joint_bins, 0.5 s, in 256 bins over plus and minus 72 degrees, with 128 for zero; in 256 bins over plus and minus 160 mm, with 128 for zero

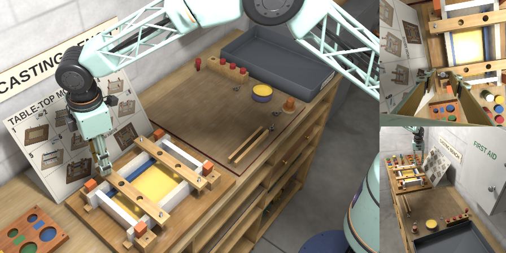R joints -39 49 72 0 59 -32, 763 599 140, 0 0 -100, -95 31 0, 48. Torso joints 131. Camera 85 977 996, 47 -54 -70, -76 -65 0

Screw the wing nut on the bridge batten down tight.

128 128 127 128 129 128 70 128
